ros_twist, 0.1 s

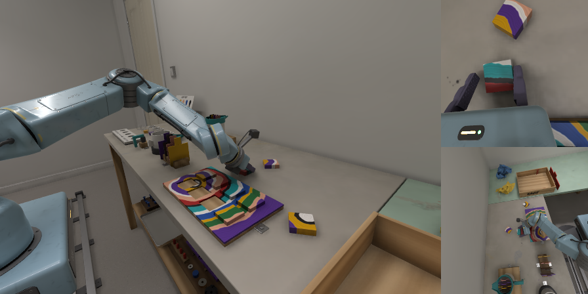R 678 -68 20, 74 4 -67, 5 -100 0, 65. Camera 252 -495 302, 56 77 -32, 79 -60 -6

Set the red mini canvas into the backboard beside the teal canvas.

twist: {linear: {x: 0.000, y: 0.000, z: 0.000}, angular: {x: 0.00, y: 0.00, z: 0.00}}
gripper: {position: 0.045}
